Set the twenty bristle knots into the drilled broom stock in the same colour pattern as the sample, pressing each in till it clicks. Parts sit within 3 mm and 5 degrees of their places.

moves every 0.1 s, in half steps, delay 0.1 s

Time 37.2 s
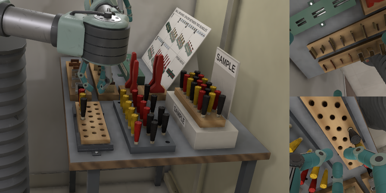C523 R478604499500600500431500573020t500482645i517510646m485508645e484547430 L479576603500600500532500405142t500582647i571459647m429459647e411523622

R608524525
R576550517
R544562508t500499500
R519558502
R504540500
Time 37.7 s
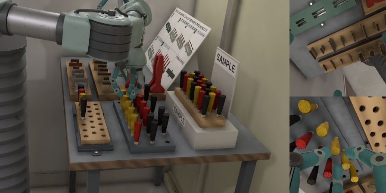C523 R498610505499600500431500573026t500479646i518511646m482510646e484549436 L479576603500600500532500405142t500582647i571459647m429459647e411523622

hold
R497506499
hold
hold
Rt500503500i497498500m503498500
Rt500504500i496498500m504498500
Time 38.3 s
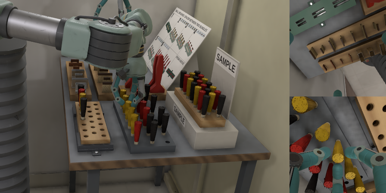C523 R499615505500600500431500573026t500479646i518511646m482510646e484552436 L479576603500600500532500405142t500582647i571459647m429459647e411523622

Ri496497500m504498500
Rt500504500i496497500m504498500
Rt500501500i499499499m501500499
Rt500511494i485491491m515492491
Rt500521488i474485481m526485481
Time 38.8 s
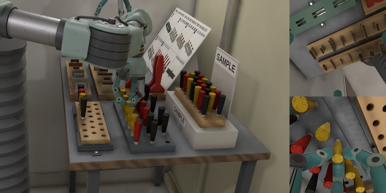C523 R499615505500600500431500573018t500483647i515509647m485508647e484552436 L479576603500600500532500405142t500582647i571459647m429459647e411523622

Rt500524485i470483476m529483477
R497494499t500524485i469482475m529482476
R497476499t500519489i474485482m524485483
R497452497t500520489i474484481m525485482
R485428492t500520488i473484480
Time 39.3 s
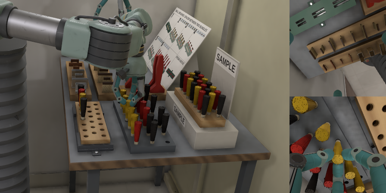C523 R499615505500600500431500573014t500485645i513508645m488507645e484552436 L479576603500600500532500405142t500582647i571459647m429459647e411523622

R467416482
R436436466
R407464451
R386490440t500522487i471483478m527484480
R381504438t500525484i468481473m530482475
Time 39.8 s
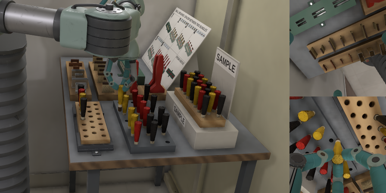C523 R488601499501600500431500573014t500485645i513508645m488507645e483545427 L479576603500600500532500405142t500582647i571459647m429459647e411523622

R391512440t500528481i465480469m533480471
R408518450t500529480i464479467m534479469
R438524467
R464528484t500524485i469481474m529482476
R484522494t500520489i473483480m524485482
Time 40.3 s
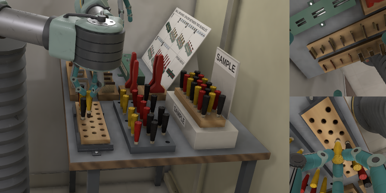C523 R469605489501600500431500573013t500485645i513508645m488507645e481550420 L479576603500600500532500405142t500582647i571459647m429459647e411523622

hold
hold
hold
hold
R498502496
R498508496
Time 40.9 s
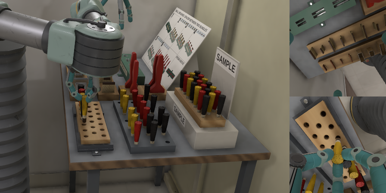C523 R468607488500600500431500573014t500484645i513508645m488507645e481551420 L479576603500600500532500405142t500582647i571459647m429459647e411523622

R498516496t500521488i474484481m524485483
R497522497
R497524499
R497526499
R497524499
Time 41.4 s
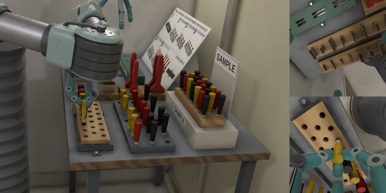C523 R468611488500600500431500573014t500485645i513508645m488507645e480553419 L479576603500600500532500405142t500582647i571459647m429459647e411523622

R497520499
R497516499t500522487i472483479m526484481
Rt500525485i469481475m529482477
R498514496t500527482i466480470m533481471
Rt500529480i464479467m535480468
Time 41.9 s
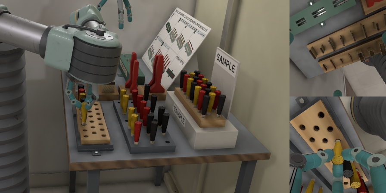C523 R468613488501600500431500573013t500485645i513508645m488507645e480555419 L479576603500600500532500405142t500582647i571459647m429459647e411523622

Ri464479468
Rt500528481m534480469
R498508496t500515492i480488487m520488487
R498502496t500499500i499500500m501500500
R498498496t500499500i501500500m499501500
R498496496t500498500i501501500m499501500
R498484496
R497464497
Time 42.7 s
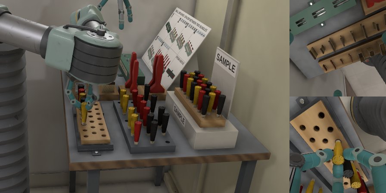C523 R468613488500600500431500573018t500483645i515510645m486509645e480554419 L479576603500600500532500405142t500582647i571459647m429459647e411523622

R512448492
R538440482i499499499m501499499
R570452470t500499500i502500500m498501500
R596470460t500498501i503501501m496501501
R611486453t500497502m496502502
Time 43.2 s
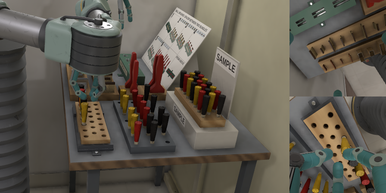C523 R473604486500600500431500573018t500482645i515510645m486509645e480548416 L479576603500600500532500405142t500582647i571459647m429459647e411523622

R617494448i502501501
R617502448t500498501m498501501
R615510449
R599526456
R570550470
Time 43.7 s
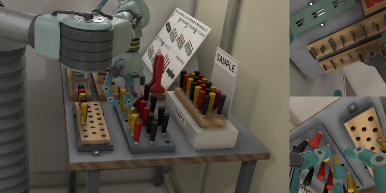C523 R498604476499600500431499573026t500479646i518511646m482510646e477545408 L479576603500600500532500405142t500582647i571459647m429459647e411523622

R536562483
R515556493
R502538499
hold
hold
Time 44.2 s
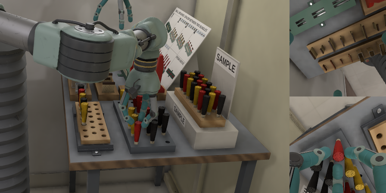C523 R507615472500600500431500573026t500479646i518511646m482511646e477550408 L479576603500600500532500405142t500582647i571459647m429459647e411523622

hold
R497498499
hold
Rt500504500i497498500m503498500
Rt500505500m504498500
Ri497498500m504498500
Rt500504500i497498500m504498500
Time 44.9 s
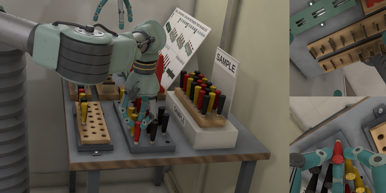C523 R507616472500600500431500573020t500483647i516509646m484509647e476551408 L479576603500600500532500405142t500582647i571459647m429459647e411523622

Rt500506497i493495496m508495496
Rt500518490i478487485m522487485
R500494500t500526483i468481474m532481473
R498476501t500523486i471484478m529483477
R494452501t500523486i471484478
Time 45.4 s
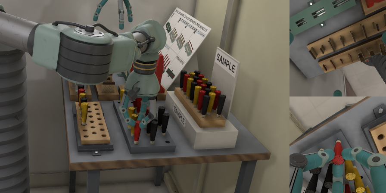C523 R507615472500600500431500573014t500486645i514508645m487507645e477550408 L479576603500600500532500405142t500582647i571459647m429459647e411523622

R474430505t500523485i470483476m530483476
R450422510t500524485
R415438517
R387462523t500524485i469482475m531482475
R371486527
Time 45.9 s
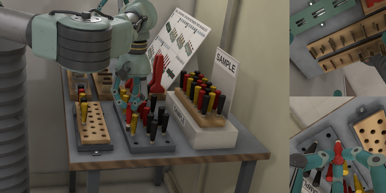C523 R495602474501600500431500572014t500486645i514508645m487508645e476544406 L479576603500600500532500405142t500582647i571459647m429459647e411523622

R367500526
R377510524
R396518522
R430524515
R460528508e504518509
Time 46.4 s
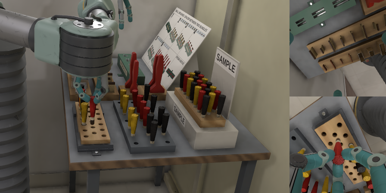C523 R472604479501600500431501573014t500486645i514508645m487508645e477548410 L479576603500600500532500405142t500582647i571459647m429459647e411523622

R483520501
R494510501
R496502500
Ri468483475
hold
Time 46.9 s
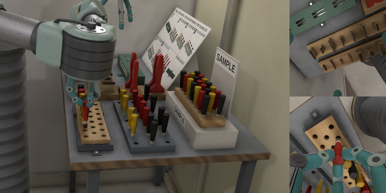C523 R470607480500600500431500573014t500486645i514508645m487508645e477550410 L479576603500600500532500405142t500582647i571459647m429459647e411523622

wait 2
R499502498
R499508498
R499516498
R499522498
R499524498
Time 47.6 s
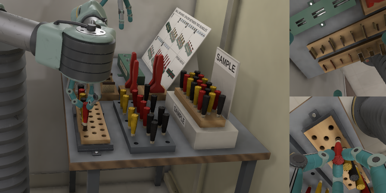C523 R470609480500600500431500573014t500486645i513508645m487508645e477550410 L479576603500600500532500405142t500582647i571459647m429459647e411523622

R499526498
R497524499
R497520499
R497516499
Rt500524485i468483474m532482474
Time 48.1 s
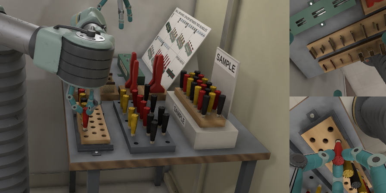C523 R470613480500600500431500573013t500486645i513508645m487507645e477553410 L479576603500600500532500405142t500582647i571459647m429459647e411523622

Rt500525483i468481473m532481473
Rt500526483
Ri467481473m533481472
Rt500527482i466481471m534480471
R499510498t500514492i481489488m519489488
R499502498t500499500i499500500m501500500
R499498498t500499500i501500500m499501500
R497496499t500498500i501501500m498501500
R497486499
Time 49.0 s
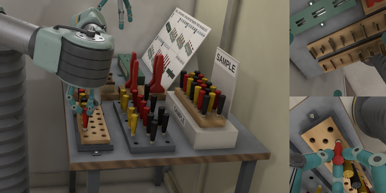C523 R470613480500600500431500573017t500484645i515508645m486508645e477553410 L479576603500600500532500405142t500582647i571459647m429459647e411523622

R497466499
R513448499
R538440496
R567446493t500498500i501500500m499501500
R594460489t500497501i502501501m498501501
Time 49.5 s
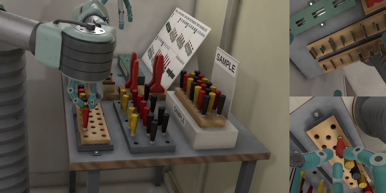C523 R473606479500600500431500572019t500483645i516509645m485509645e477547409 L479576603500600500532500405142t500582647i571459647m429459647e411523622

R609474487t500496501m497502501
R617484486t500497501
R617490486t500498501i501501501
R617496486i501501501
R615508486
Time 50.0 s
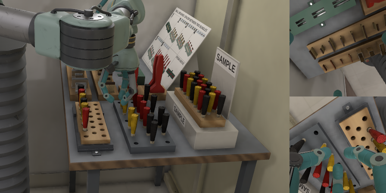C523 R495601477499600500431500573025t500479646i517510646m482511646e477544409 L479576603500600500532500405142t500582647i571459647m429459647e411523622

R610524486
R592542490
R565560492
R535562495
R514554496
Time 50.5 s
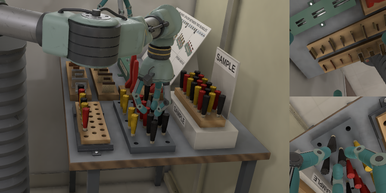C523 R517607475499600500431499573026t500479646i518511647m482511646e480545415 L479576603500600500532500405142t500582647i571459647m429459647e411523622

R502536499
hold
hold
hold
hold
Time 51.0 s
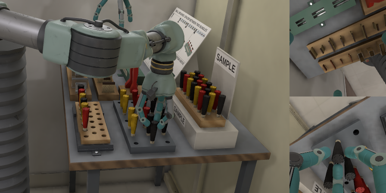C523 R518615474500600500431500573026t500479646i518511647m482511646e480550416 L479576603500600500532500405142t500582647i571459647m429459647e411523622

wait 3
R498496501
hold
hold
Rt500504500i495497500m503498501
hold
Rt500505500i495497500m504498500
Rt500501500i498499499m502499499
Rt500510496i487492493m513493493
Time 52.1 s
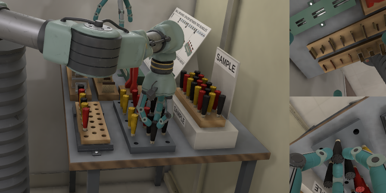C523 R519615475500600500431500573019t500482647i514508647m485509647e480550416 L479576603500600500532500405142t500582647i571459647m429459647e411523622

Rt500517491i478487485m522487486
R497486499t500518490i477487484m522487485
R497464499t500516491i480488486m519488487
R488438499t500515492i481489488m518489489
R475418498
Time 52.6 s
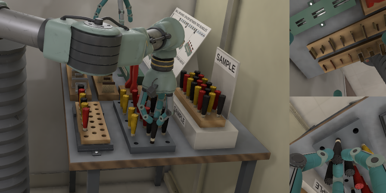C523 R518611475500600500431500573014t500484646i512507646m487508645e480547415 L479576603500600500532500405142t500582647i571459647m429459647e411523622

R446422497i482488488
R411448493
R381476491
R368494491t500517490i479487485m520487486
R363502491t500520489i477486483m523486484
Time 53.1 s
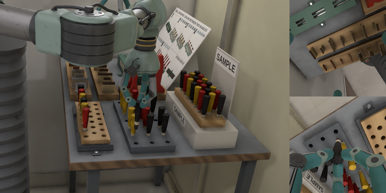C523 R503601474501600500431501573014t500484646i512507646m487508645e477542409 L479576603500600500532500405142t500582647i571459647m429459647e411523622

R363508491t500522487i474484480m525484481
R370510492m526484480
R384516492t500522486i474484479
R412520495
R446526497t500523486i473483479m526483480
